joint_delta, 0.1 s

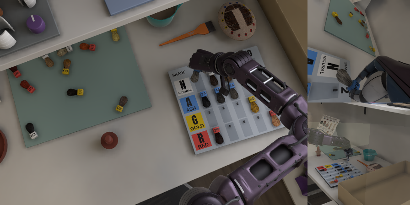R joints 99 93 -118 101 105 -36 -47, 415 -418 75, 12 -13 -98, 77 64 0, 7, tips 12 26 105, 13 53 105, 5 38 53, -9 36 47, -19 36 42. Torso joints 599. Base. Camera 177 -104 1130, 20 -12 -97, -52 -85 0

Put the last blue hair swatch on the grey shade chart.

R555533461426653398233493t501512496i501489497m500500501r500500500l500500500
